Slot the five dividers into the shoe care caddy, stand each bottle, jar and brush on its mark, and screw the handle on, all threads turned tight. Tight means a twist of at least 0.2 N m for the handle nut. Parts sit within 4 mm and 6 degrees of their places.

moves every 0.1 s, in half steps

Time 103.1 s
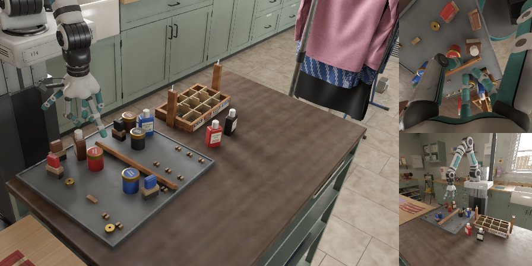C535 R428659486501600501549499587027t500478647i613463629m513517647r487517647l392465634e389516536

R419546416
R429546425496498502500
R444544441
R460538460
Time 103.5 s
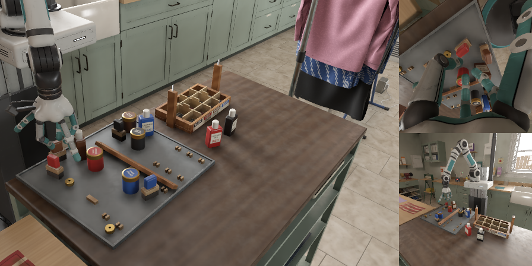C535 R414669471501600500548499588027t500478647i613463629m513517647r487517647l392465634e387521523

R475530476
R487522488
R494514496
hold
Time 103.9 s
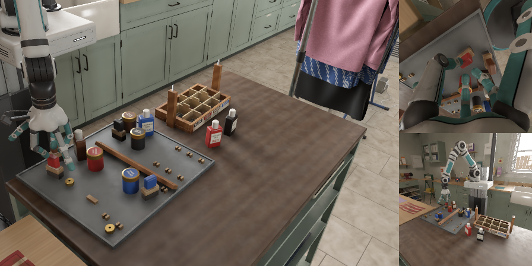C535 R412673469500600500548500588027t500478647i613463629m513517647r487517647l392465634e388524518

R498500501
hold
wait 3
R499500503
hold
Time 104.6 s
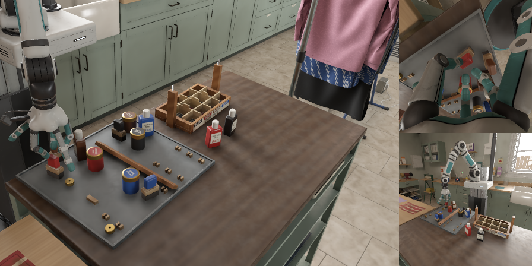C535 R412674469500600500548500588027t500478647i613463629m513517647r487517647l392465634e388524518

R499500503
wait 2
R498500501500498500500
R498506501500494500500
R498514501502490499500
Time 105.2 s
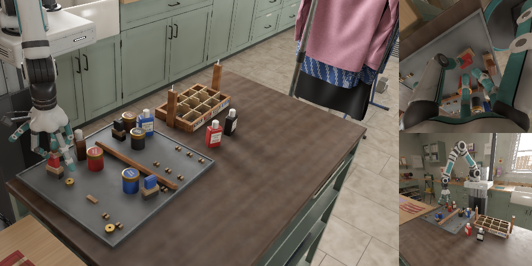C535 R412674469500600500546500589027t500478647i613463629m513517647r487517647l392465634e388525517

R498524501
R496528502500498500500
R498526501
R498522501t500502500m498498500r501498500l495498495
